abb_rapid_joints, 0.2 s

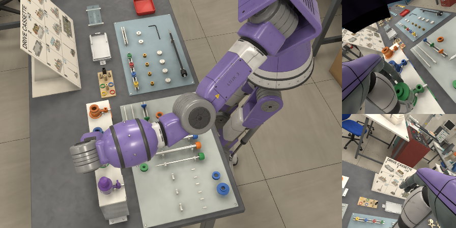R joints 120 24 -78 123 -100 102 -84, 355 3 480, 0 0 -100, 100 0 0, 96, tips 15 -12 123, 21 106 124, 4 106 125, -13 107 122. L joints 53 43 -9 41 74 -95 -96, 460 443 156, 0 0 -100, -31 95 0, 37, tips 22 -21 124, 23 -74 126, 5 -72 126, -10 -43 56. Torso joints 532. Base. Camera 191 943 1141, 6 -57 -82, -99 -11 0
T_ROB_R: MoveAbsJ [119.7,24.4,-77.8,123.1,-99.8,102.5,-84.0], vmax, fine, tool0;
T_ROB_R: g_MoveTo 96.0;
T_ROB_R: Set_thumb [14.9,-12.1,123.1];
T_ROB_R: Set_index [21.1,105.6,124.2];
T_ROB_R: Set_middle [3.9,106.3,125.3];
T_ROB_R: Set_ring [-12.5,106.7,121.6];
T_ROB_L: MoveAbsJ [52.9,43.5,-9.2,41.2,73.6,-94.8,-96.4], vmax, fine, tool0;
T_ROB_L: g_MoveTo 36.9;
T_ROB_L: Set_thumb [22.2,-21.0,124.4];
T_ROB_L: Set_index [23.1,-73.9,126.1];
T_ROB_L: Set_middle [4.9,-71.9,125.7];
T_ROB_L: Set_ring [-9.9,-42.8,55.7];
Set_torso [531.9];
Set_base [0.0,0.0,0.0];

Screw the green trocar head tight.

T_ROB_L: MoveAbsJ [52.9,43.5,-9.2,41.2,73.6,-94.9,-96.4], vmax, fine, tool0;
T_ROB_L: g_MoveTo 47.9;
T_ROB_L: Set_thumb [20.2,-14.0,124.4];
T_ROB_L: Set_index [23.1,-80.9,125.1];
T_ROB_L: Set_middle [4.9,-79.9,124.7];
T_ROB_L: Set_ring [-9.9,-41.7,58.6];
Set_base [0.0,-0.1,0.0];
